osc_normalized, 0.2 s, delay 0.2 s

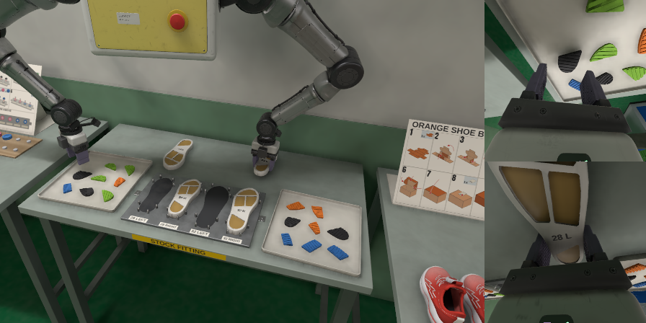R 195 -316 31, 0 1 -100, -34 -94 0, 55. L 121 359 80, 0 0 -100, -64 -76 0, 58. Base. Camera -895 -210 767, 83 -2 -55, 1 -100 5

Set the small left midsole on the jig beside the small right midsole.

[-0.133, 0.233, 0.081, -0.001, 0.000, 0.026, 0.19, 0.000, 0.000, 0.000, 0.000, 0.000, 0.000, -0.24, 0.000, 0.000, 0.000]
